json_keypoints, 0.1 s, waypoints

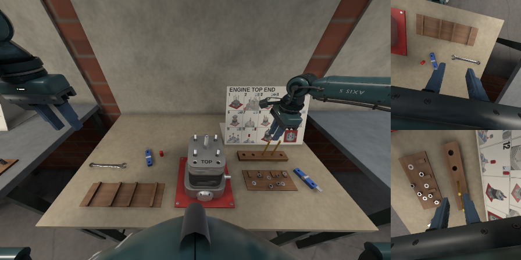R 501 -322 162, 1 0 -100, 100 -2 1, 26. L 377 332 316, -1 -1 -100, 3 100 -1, 40. Base. Head 0 41. Camera 114 -1 528, 75 0 -66, 0 -100 0
{"right": {"points": [499.6, -322.0, 282.1, 478.3, -321.1, 161.8, 524.2, -322.2, 162.5]}, "left": {"points": [378.2, 332.8, 435.7, 378.0, 361.8, 315.4, 376.2, 301.8, 315.9]}, "base": [0.0, 0.0, 0.000], "head": [-0.001, 0.719]}

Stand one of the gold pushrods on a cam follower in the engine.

{"right": {"points": [502.9, -328.3, 270.1, 482.0, -327.8, 149.7, 527.9, -328.9, 150.5]}, "left": {"points": [378.6, 333.8, 434.7, 378.3, 362.8, 314.5, 376.5, 302.8, 315.0]}, "base": [0.1, 0.0, 0.000], "head": [-0.009, 0.709]}
